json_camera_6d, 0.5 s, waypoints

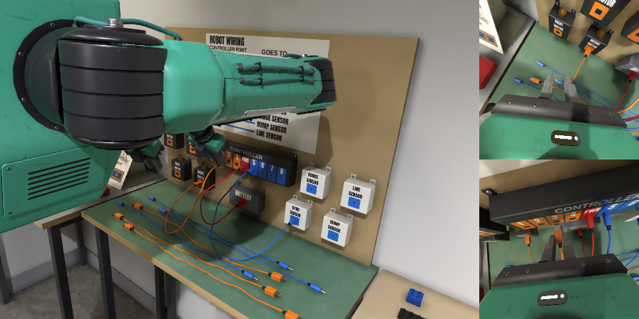R -61 9 1084, 32 62 71, 78 25 -57, 15. L -270 18 1103, 17 57 80, 93 17 -31, 22. Base. Camera 1385, 5 -94 -35
{"right": {"position": [-0.061, 0.009, 1.084], "rotation": [0.534, -0.741, 0.408, 0.783, 0.250, -0.570], "gripper": 0.015}, "left": {"position": [-0.270, 0.018, 1.103], "rotation": [0.313, -0.803, 0.507, 0.935, 0.166, -0.314], "gripper": 0.022}, "base": [0.000, 0.000, 0.000]}

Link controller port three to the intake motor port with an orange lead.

{"right": {"position": [-0.055, 0.006, 1.093], "rotation": [0.534, -0.741, 0.407, 0.782, 0.251, -0.570], "gripper": 0.000}, "left": {"position": [-0.270, 0.018, 1.103], "rotation": [0.313, -0.803, 0.507, 0.935, 0.167, -0.314], "gripper": 0.022}, "base": [0.000, 0.000, 0.000]}
